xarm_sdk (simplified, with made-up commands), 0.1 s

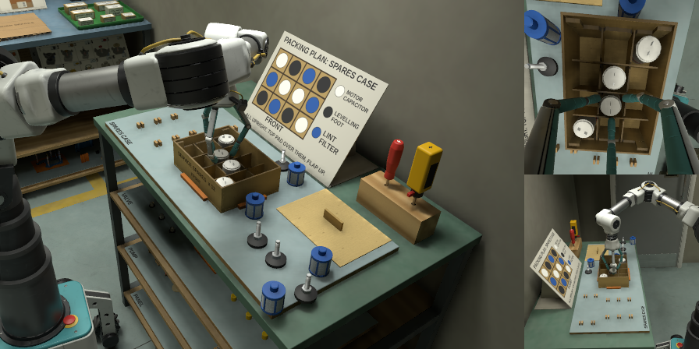R 524 -117 76, 0 0 -100, -96 28 0, 49, tips 0 -31 199, 26 15 199, -28 16 199. Base. Camera 111 -1102 764, 39 72 -57, 90 -44 7
arm.set_servo_cartesian([524.4, -117.2, 75.8, -179.8, -0.2, -106.0])
arm.set_gripper_position(239)
arm.move_thumb(0.0, -30.8, 198.8)
arm.move_index(26.1, 14.9, 198.8)
arm.move_middle(-28.1, 15.8, 199.4)
base.move(0.0, 0.0, 0.0)

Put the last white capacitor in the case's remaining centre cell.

arm.set_servo_cartesian([524.2, -117.6, 78.6, -179.8, -0.2, -106.1])
arm.set_gripper_position(234)
arm.move_thumb(0.0, -29.8, 199.8)
arm.move_index(25.1, 14.9, 199.8)
arm.move_middle(-26.1, 14.8, 199.4)
base.move(0.0, -0.2, 0.0)
